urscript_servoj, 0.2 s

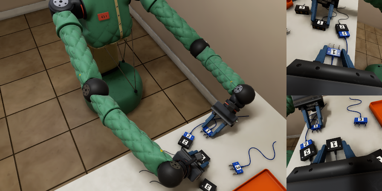R joints 77 10 -39 28 -84 92 -81, 1095 -101 18, -6 82 -56, 100 8 0, 49. L joints 64 16 -38 63 -90 81 -55, 1016 18 19, 5 -81 -58, -100 -6 0, 44. Torso joints 445. Camera 1292 -493 915, -52 33 -79, 54 84 -1
servoj([1.3434, 0.1791, -0.6755, 0.4944, -1.4694, 1.6006, -1.4189]) # right
rq_move(141) # right
servoj([1.1196, 0.2756, -0.6598, 1.0962, -1.5735, 1.4209, -0.9664]) # left
rq_move(153) # left
set_torso([0.445])

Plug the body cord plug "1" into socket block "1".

servoj([1.3438, 0.1786, -0.6758, 0.4930, -1.4697, 1.6009, -1.4191]) # right
rq_move(164) # right
servoj([1.1577, 0.2488, -0.6642, 1.0309, -1.5718, 1.4263, -0.9865]) # left
rq_move(176) # left
